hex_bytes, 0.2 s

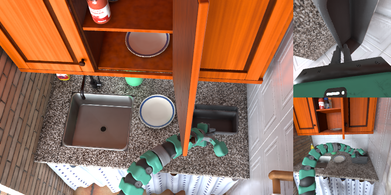R 232 1668 599, 61 69 39, 9 -55 83, 10. Camera 1844, -6 90 44, 100 7 0

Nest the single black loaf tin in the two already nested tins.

84398E9458177F57FCFFF
